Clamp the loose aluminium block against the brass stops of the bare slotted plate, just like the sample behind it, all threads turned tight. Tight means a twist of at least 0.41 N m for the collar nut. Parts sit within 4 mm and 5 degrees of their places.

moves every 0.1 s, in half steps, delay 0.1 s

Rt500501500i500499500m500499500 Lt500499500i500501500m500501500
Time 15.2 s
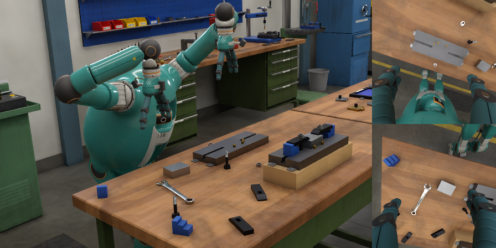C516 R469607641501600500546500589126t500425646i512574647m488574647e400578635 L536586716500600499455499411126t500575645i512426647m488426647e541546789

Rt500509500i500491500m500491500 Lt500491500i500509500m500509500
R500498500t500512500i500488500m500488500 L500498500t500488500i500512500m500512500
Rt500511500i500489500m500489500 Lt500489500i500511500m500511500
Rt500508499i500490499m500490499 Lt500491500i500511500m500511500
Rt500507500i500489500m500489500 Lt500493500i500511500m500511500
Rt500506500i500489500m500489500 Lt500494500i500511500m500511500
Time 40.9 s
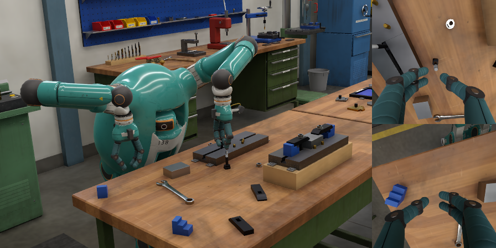C516 R438643622501600501591498541019t500481646i512517646m488517646e367580641 L528639658500600499537500407022t500520645i512481647m488481647e556563726

R409510426498556504500
R430508443498542502500
R457506465498526502500e487504515
R481502483498512502500
R496500494
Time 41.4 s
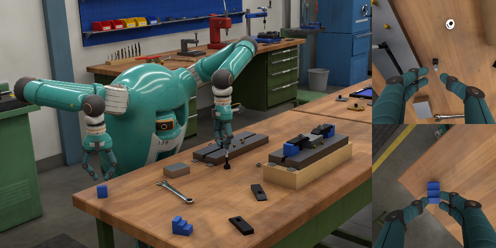C516 R425644610500600500599500514019t500481646i512517646m488517646e361580649 L528639658500600499537500407022t500520645i512481647m488481647e556563726

hold
R500500500500500500500
hold
L502506496500502500500
L502516494500504500500
L502532494
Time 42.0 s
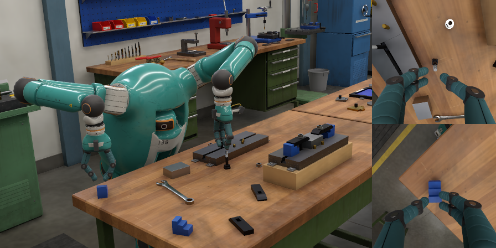C516 R425644610500600500599500514019t500481646i512517646m488517646e361580649 L528640657500600500535500406022t500520645i512481647m488481647e556564725

L502542498
L500548500e499516490
L500546500
L500534500
L500522500
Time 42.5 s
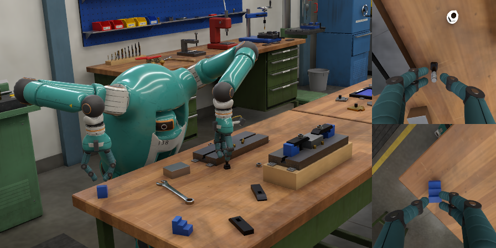C516 R425644610500600500599500514019t500481646i512517646m488517646e361580649 L529652657500600500535500406022t500520645i512481647m488481647e556569722

L500512500
hold
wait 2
Lt500495500i500505500m500505500
hold
Lt500495500i500505500m500505500
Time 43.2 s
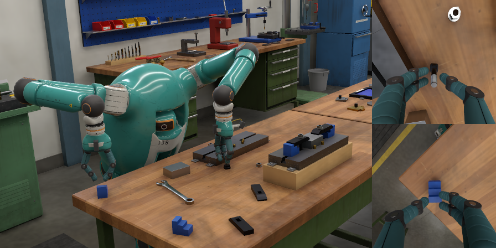C516 R425644610500600500599500514019t500481646i512517646m488517646e361580649 L529653657500600500535500406014t500516645i512485647m488485647e556569722

Lt500495500i500505500m500505500
Lt500495500i500505500m500505500
Lt500495500i500505500m500505500
Lt500495500i500506500m500506500
Lt500498500i500501500m500506500
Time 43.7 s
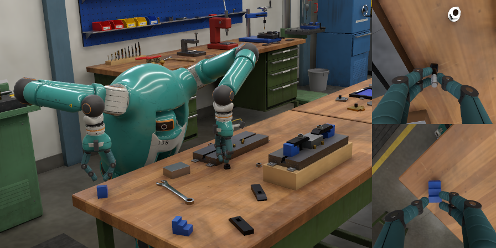C516 R425644610500600500599500514019t500481646i512517646m488517646e361580649 L529653657500600500535500406004t500511646i512489647m488491647e556569722

Li500502499m500501500
Lt500496498i500504498m500502499
L500498500i500505498
L500496500t500495498i500506498m500502499
L500488500m500502499
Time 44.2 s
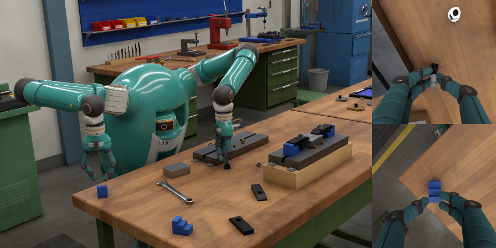C516 R425644610500600500599500514019t500481646i512517646m488517646e361580649 L529653657500600500535500406001t500510645i512489647m488494646e556569722

L500480500
L500464502
L502444504i500507498
L509432519502496500500
L523434544502490502500
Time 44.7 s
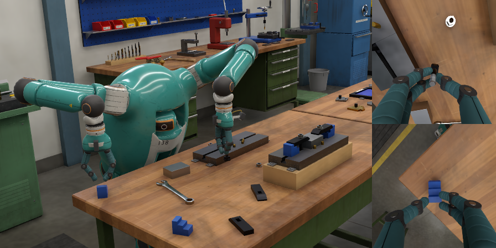C516 R425644610500600500599500514019t500481646i512517646m488517646e361580649 L529641659500600500536500407000t500509645i512490648m488495645e557564726

L539448573500484504500
L553468597500480506500e555468600
L560486610503476508500e556478612
L562494614503476508500e555490620
L560500614501476508500e549500625
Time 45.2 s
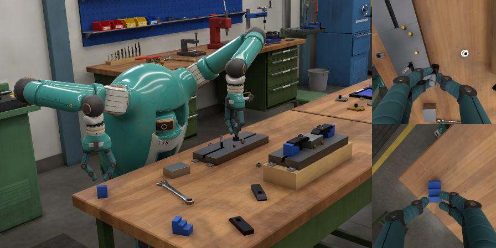C516 R425645610500600500599500514019t500481646i512517646m488517646e361580649 L543633684495600500553503415000t500510645i512490648m488495645e570557753

L562500614500476506500
L562500616502476506500
L562500616500476506500
L560502614500476506500
L560506612500476506500
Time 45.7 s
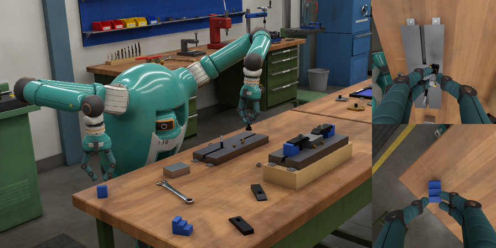C516 R425644610500600500599500514019t500481646i512517646m488517646e361579649 L560634718489599497572506431000t500510645i512490648m488495645e577563790

L558520606500478506500
L551538593500480506500
L537552570500486504500
L521558537500492502500
L509552513
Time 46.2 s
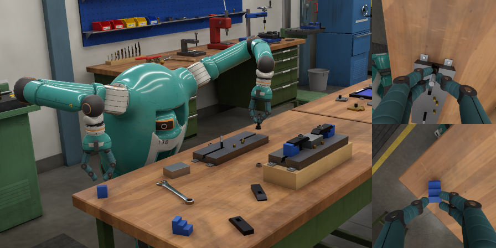C516 R425644611500600500599500514019t500481646i512517646m488517646e361579649 L570644737485599494580509441000t500510645i512490648m488495645e574575814

L502538504
L500520500
L500508500
hold
hold
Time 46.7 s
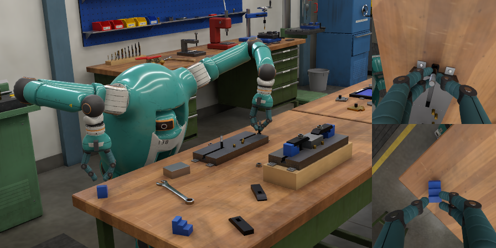C516 R425644610500600500599500514019t500481646i512517646m488517646e361579649 L570650737485599495580509441000t500510645i512490648m488495645e574576813

hold
L500500498500502500500
L500500496502504500500
L498500494502504502500e501486486
L498498494502504502500e501488486
L498498494
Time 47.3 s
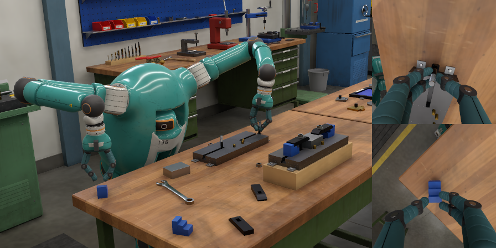C516 R425645610500600500599500514019t500481646i512517646m488517646e361580649 L570650736485599496579510439000t500510645i512490648m488495645e575574811

L496500496500502500500
L496500494
L494500494
L494500494502500498500
L494500494504500498500
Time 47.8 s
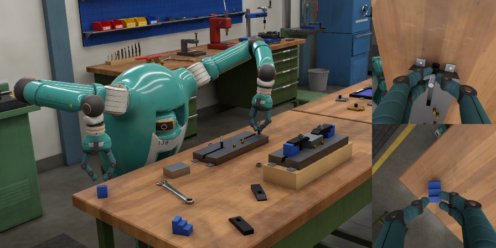C516 R425644610500600500599500514019t500481646i512517646m488517646e361580649 L569650735485599497578510438000t500510645i512490648m488495645e576573809

L494500494506500496500
L493500492506500496500
L493500492506500494500t500497499i500507497
L493500492506500494500
L491500493506500494500
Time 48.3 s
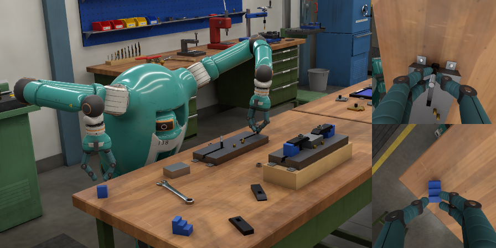C516 R425644610500600500599500514019t500481646i512517646m488517646e361580649 L567650733490599502578509439000t500510645i512490647m488495645e577571804

L491500493506500496500
L493500492504500496500
L496500494504500496500
L498500498502500498500
L500502500
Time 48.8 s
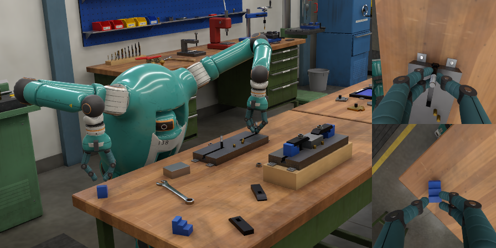C516 R425644610500600500599500514019t500481646i512517646m488517646e361580649 L566650731493600506579509439000t500510646i512490647m488495645e578569799

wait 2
Lt500497499i500505498
L500500500t500499500i500502499
Lt500501500i500499500m500499500
L500500500502500502500t500502500i500498500m500497500
L502500502t500504500i500497500m500496500
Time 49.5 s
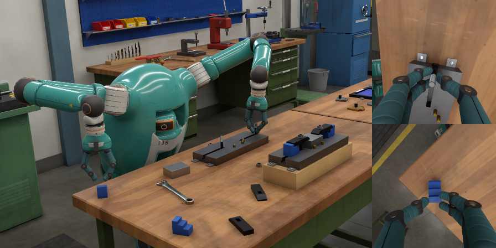C516 R425644610500600500599500514019t500481646i512517646m488517646e361580649 L566650732493600506579509439001t500511646i512489648m488495645e578569799

L507502508502500504500t500505500i500496500m500495500
L509502515t500507500i500494500m500491501
L510504521t500505500i500495499m500491501
L506504524i500497499
L498504524
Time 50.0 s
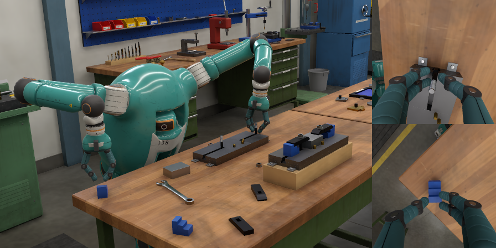C516 R425644610500600500599500514019t500481646i512517646m488517646e361580649 L567650735491599507579511439016t500518646i512483647m488486646e577571803

L491504517
L488504507m500499500
L486502495
L481500485
L472500472
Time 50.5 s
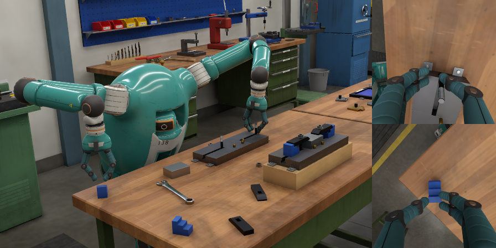C516 R425644610500600500599500514019t500481646i512517646m488517646e361580649 L564651737491599507579511439019t500519646i512482647m488483646e577571804

L463500462
L461500459e506478443
L461502461e504476444
L461500461
L463500462
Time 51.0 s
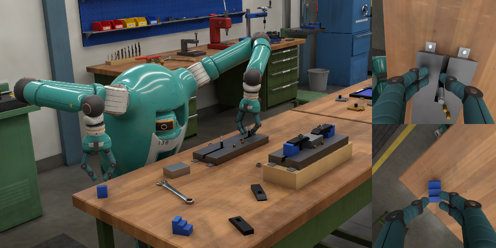C516 R425644610500600500599500514019t500481646i512517646m488517646e361579649 L554651726491599507578511439019t500519646i512482647m488483646e579566789

L470502470
L478500477
L487500487
L494500494
L500498500
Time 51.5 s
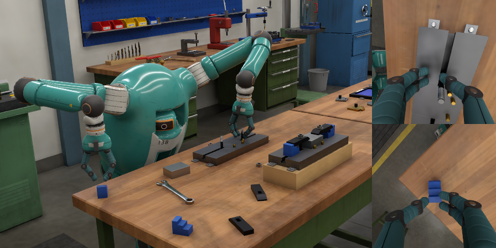C516 R425644610500600500599500514019t500481646i512517646m488517646e361580649 L549651721491599507578511439019t500518646i512482647m488483646e579565781

L502498504
hold
L502500502500500498500
hold
hold
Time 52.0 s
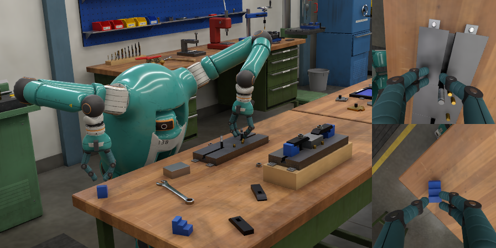C516 R425644610500600500599500514019t500481646i512517646m488517646e361580649 L549651721492599507579511439019t500518646i512482647m488483646e579565782

Rt500496500i500504500m500505500 L500488500
Rt500487500i500512500m500513500 L500474500
Rt500485500i500515500m500515500 L500454500
Rm500512500 L500440500
L502444500e487478519
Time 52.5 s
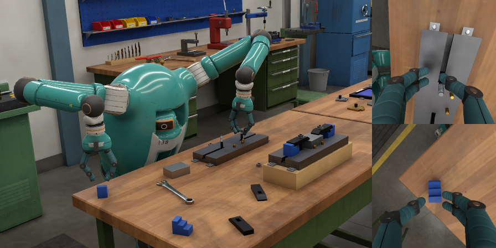C516 R425644610500600500599500514042t500469646i512529647m488529646e361580649 L549644721492599507579511439019t500518646i512482647m488483646e577562785

L504458506500504500500
L520476523498512498500
L535492542496520494500
L550506561491528493500
L559512568489532491500
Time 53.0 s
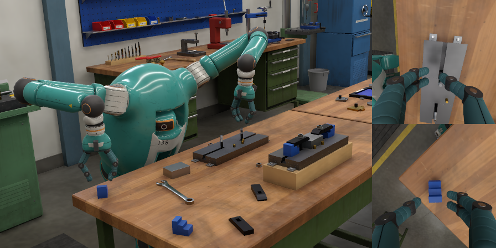C516 R425644610500600500599500514050t500466646i512533646m488533646e361580649 L556637729496600504570505429019t500518646i512482647m488483646e576565799

L548512557491526493500
L531508536496518496500
L515504517500510498500
hold
hold
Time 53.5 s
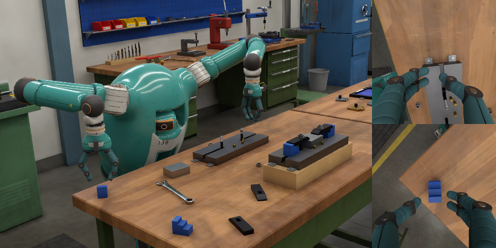C516 R425644610500600500599500514050t500466646i512533646m488533646e361580649 L564639738500600500559500419019t500518646i512482647m488483646e574572812

hold
R502506500
R506514498500502500500
R504524498
R502532498
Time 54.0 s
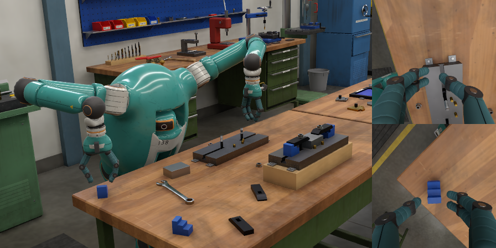C516 R425647610500600500599500513050t500466646i512533646m488533646e362580648 L564639738500600500559500419019t500518646i512482647m488483646e574572812

R500538500
R500538502
R500526500
R500516500
hold
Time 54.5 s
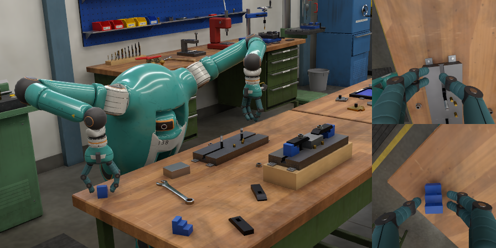C516 R425655610500600500599500513050t500466646i512533646m488533646e363579647 L564638738500600500559500419019t500518646i512482647m488483646e574572812

hold
R500500500
hold
Rt500505500i500496500m500496500
Ri500495500m500495500
Rt500506500
Rt500506500i500495500m500495500
Rt500506500i500495500m500495500
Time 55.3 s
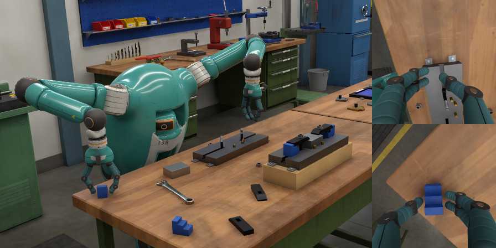C516 R425655610500600500599500513040t500471646i512529647m488529646e363579647 L564638738500600500559500419019t500518646i512482647m488483646e574572812

Rt500506500i500495500
Rt500506500i500495500m500495500
Rt500501499i500495500m500496500
Rt500500499i500495500m500496500
Rt500505498i500498499m500498499
Rt500513496i500494498m500495498
